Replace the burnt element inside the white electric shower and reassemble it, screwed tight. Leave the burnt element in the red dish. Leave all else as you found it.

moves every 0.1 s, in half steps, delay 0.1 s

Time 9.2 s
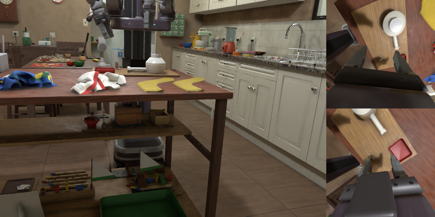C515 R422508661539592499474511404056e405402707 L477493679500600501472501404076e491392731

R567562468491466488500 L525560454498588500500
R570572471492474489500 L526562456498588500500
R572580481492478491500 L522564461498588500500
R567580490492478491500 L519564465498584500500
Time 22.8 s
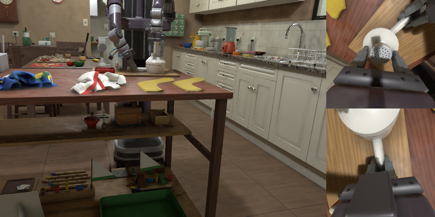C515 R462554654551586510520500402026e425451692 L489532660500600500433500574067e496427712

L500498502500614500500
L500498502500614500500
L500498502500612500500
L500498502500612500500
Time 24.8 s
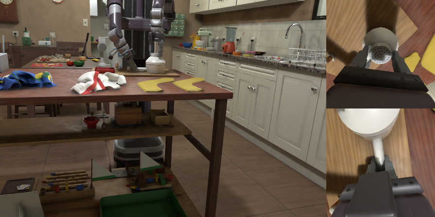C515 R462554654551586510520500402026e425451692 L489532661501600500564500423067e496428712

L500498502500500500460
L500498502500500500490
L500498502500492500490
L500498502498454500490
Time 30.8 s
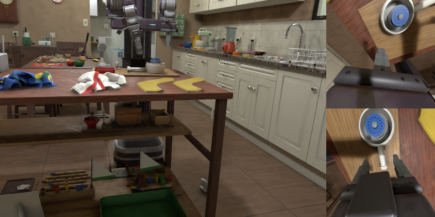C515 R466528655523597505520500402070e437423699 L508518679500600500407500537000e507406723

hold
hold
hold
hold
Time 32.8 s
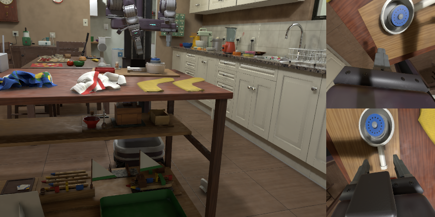C515 R466528655523597505520500402070e437423699 L508518679500600500407500537000e507406723

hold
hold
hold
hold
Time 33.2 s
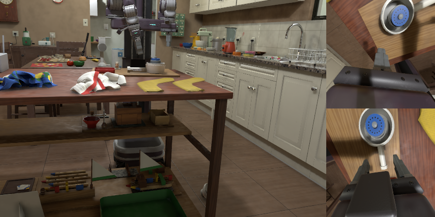C515 R466528655523597505520500402070e437423699 L508518679500600500407500537000e507406723

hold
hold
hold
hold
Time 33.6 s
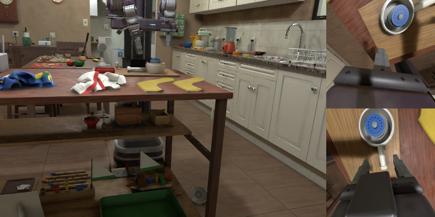C515 R466528655523597505520500402070e437423699 L508518679500600500407500537000e507406723

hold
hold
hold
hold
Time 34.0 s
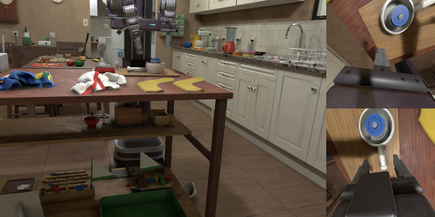C515 R466528655523597505520500402070e437423699 L508518679500600500407500537000e507406723

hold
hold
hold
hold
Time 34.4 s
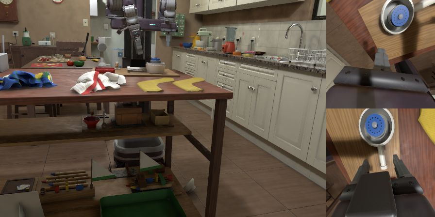C515 R466528655523597505520500402070e437423699 L508518679500600500407500537000e507406723

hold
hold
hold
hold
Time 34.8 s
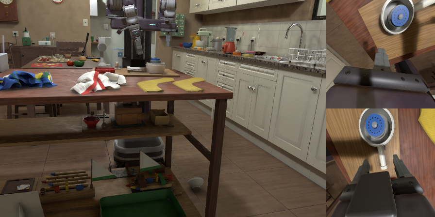C515 R466528655523597505520500402070e437423699 L508518679500600500407500537000e507406723

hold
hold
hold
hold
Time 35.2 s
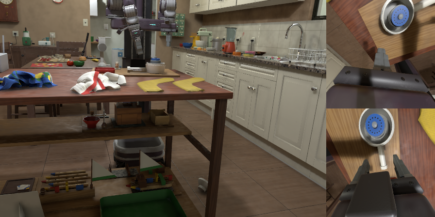C515 R466528655523597505520500402070e437423699 L508518679500600500407500537000e507406723

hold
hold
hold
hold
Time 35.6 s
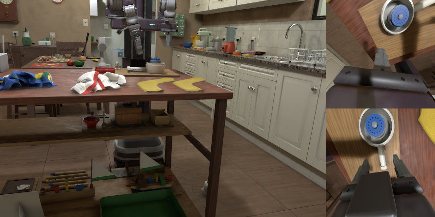C515 R466528655523597505520500402070e437423699 L508518679500600500407500537000e507406723

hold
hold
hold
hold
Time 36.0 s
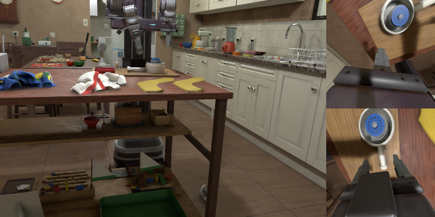C515 R466528655523597505520500402070e437423699 L508518679500600500407500537000e507406723

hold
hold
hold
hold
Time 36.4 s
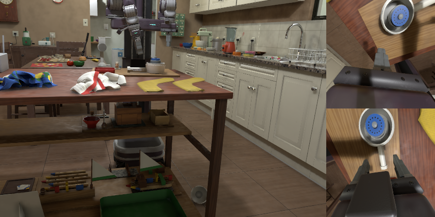C515 R466528655523597505520500402070e437423699 L508518679500600500407500537000e507406723

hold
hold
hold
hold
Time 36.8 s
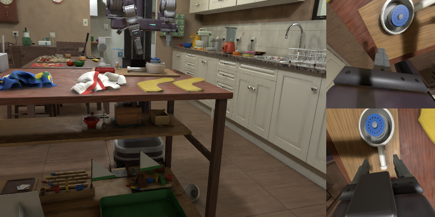C515 R466528655523597505520500402070e437423699 L508518679500600500407500537000e507406723

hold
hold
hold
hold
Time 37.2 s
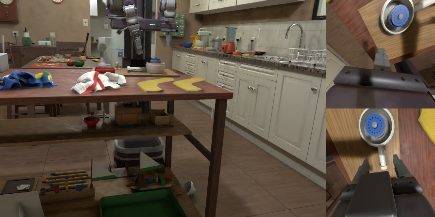C515 R466528655523597505520500402070e437423699 L508518679500600500407500537000e507406723

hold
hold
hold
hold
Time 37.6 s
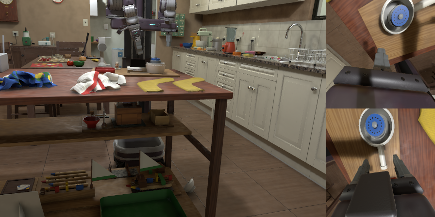C515 R466528654523597505520500402070e437423699 L508518679500600500407500537000e507406723

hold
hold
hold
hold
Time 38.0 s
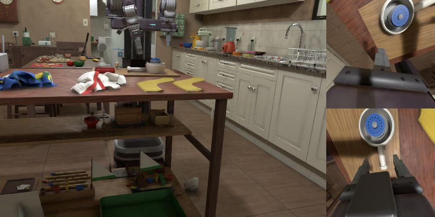C515 R466528655523597505520500402070e437423699 L508518679500600500407500537000e507406723

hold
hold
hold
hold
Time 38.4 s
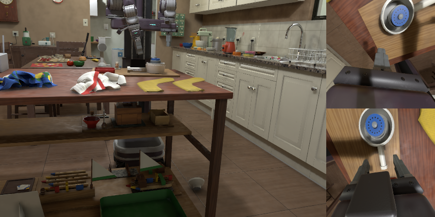C515 R466528655523597505520500402070e437423699 L508518679500600500407500537000e507406723

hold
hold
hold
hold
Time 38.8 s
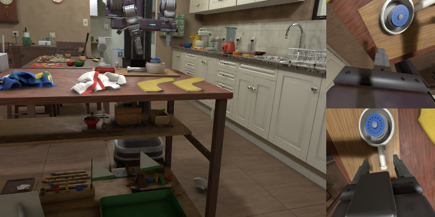C515 R466528655523597505520500402070e437423699 L508518679500600500407500537000e507406723

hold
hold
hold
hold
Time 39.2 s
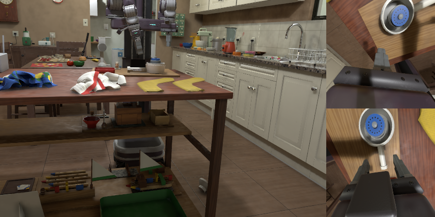C515 R466528655523597505520500402070e437423699 L508518679500600500407500537000e507406723

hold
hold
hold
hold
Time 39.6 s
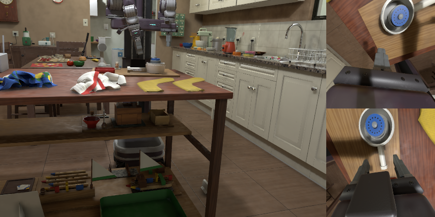C515 R466528655523597505520500402070e437423699 L508518679500600500407500537000e507406723

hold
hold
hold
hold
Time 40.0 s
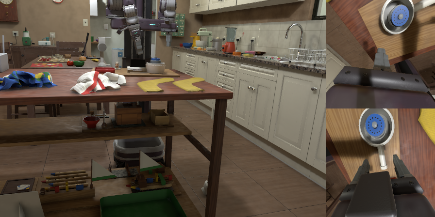C515 R466528655523597505520500402070e437423699 L508518679500600500407500537000e507406723

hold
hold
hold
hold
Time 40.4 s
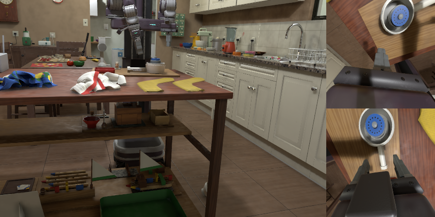C515 R466528655523597505520500402070e437423699 L508518679500600500407500537000e507406723

hold
hold
hold
hold
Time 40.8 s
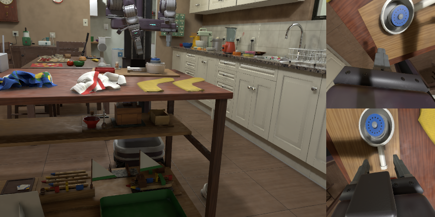C515 R466528655523597505520500402070e437423699 L508518679500600500407500537000e507406723

hold
hold
hold
hold
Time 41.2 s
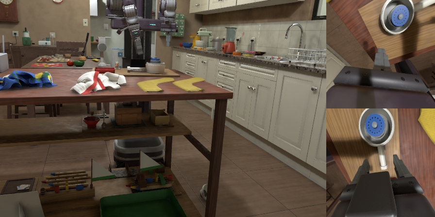C515 R466528655523597505520500402070e437423699 L508518679500600500407500537000e507406723

hold
hold
hold
hold
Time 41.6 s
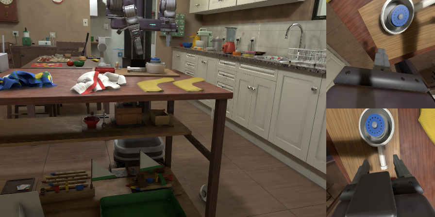C515 R466528655523597505520500402070e437423699 L508518679500600500407500537000e507406723

hold
hold
hold
hold
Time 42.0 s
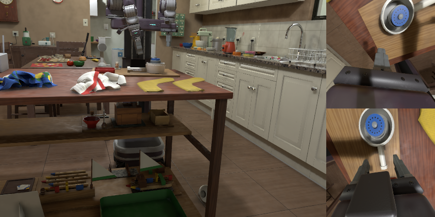C515 R466528655523597505520500402070e437423699 L508518679500600500407500537000e507406723

hold
hold
hold
hold
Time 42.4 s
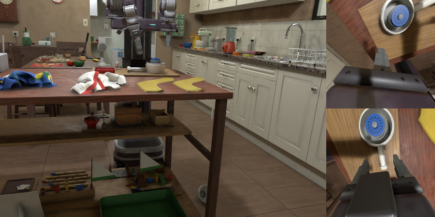C515 R466528655523597505520500402070e437423699 L508518679500600500407500537000e507406723

R498480502500512502500 L507494513500518500540
R498462502503526504500 L513490524500538500540
R495442507503540505500 L519488533500552500540
R489436515504546507500 L522488536500560500539
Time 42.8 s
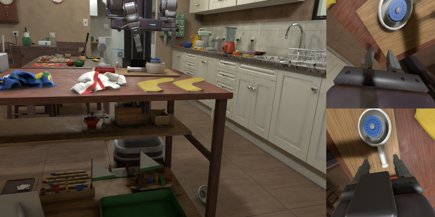C515 R466525654522597504512501401070e437420700 L509517681500600500413500549037e508405724

R483446524504548507500 L522486538500562500500
R478462531506550507500 L522486538500564500500
R477478529506550507500 L522486536500564500500
R479488525506550507500 L522488536500564500500
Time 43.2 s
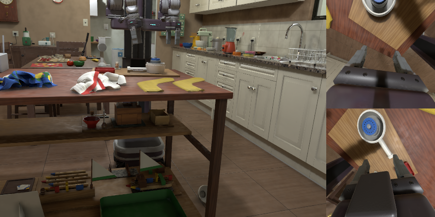C515 R462513659518598499472504404070e436408706 L515514689500600500447500585076e511400729

R477496529506550507500 L524488536500562498500
R473496536506550509500 L524486538502562498500
R468496543506550509500 L522486538502564500500
R467496546506550507500 L522486538500564500500
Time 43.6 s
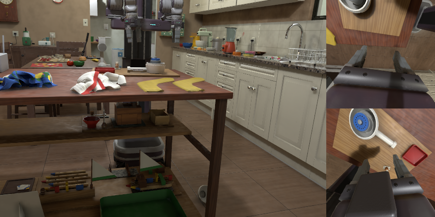C515 R457513665511599497440505420070e435403709 L520512696500600500490500599076e513396733

R467496546506550507500 L522486538500564500500
R465496546506550507500 L522486538502564500500
R467496546506548507500 L522488536502564498500
R468496543504546507500 L522488536500562498500
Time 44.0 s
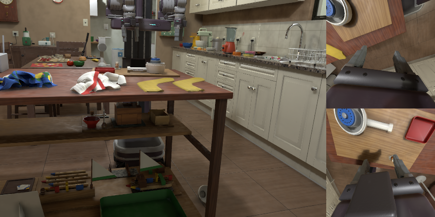C515 R450512675506600497415504447070e433398713 L525509704500600500536500593076e516392738

R471496539504540507500 L519488535500558500500
R476496533503534505500 L519488531502550500500
R483498526503528505500 L515490523502540500500
R486498519503520504500 L510494518500530500500
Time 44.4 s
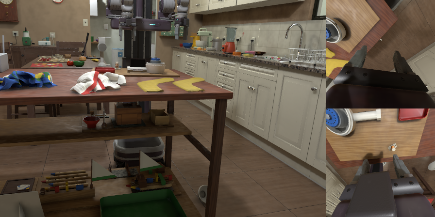C515 R445511682501600498404501473070e432395717 L529507710500600500569500572076e519389743

R492498512502510502500 L504496509500516500500
hold
hold
hold
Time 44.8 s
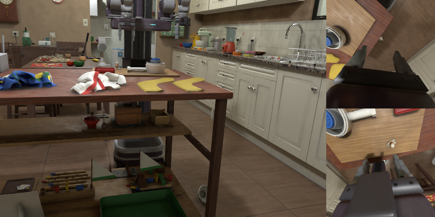C515 R444511684500600500402500480070e432394718 L530507712500600500576500565076e519388745

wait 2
R496500501 L498498502
L496498503
hold
R498498502
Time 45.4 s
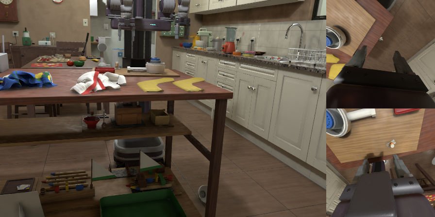C515 R443512684500600500402500480070e431394717 L529507712500600500576500565076e519388745

hold
hold
B500505500
B499513500
B498523500
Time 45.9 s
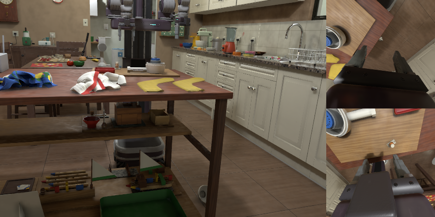C515 R444512684500600500402500480070e432394717 L530506712500600500576500565076e520388745

B497533500
L509500504 B496542500
B495550500
B495556500
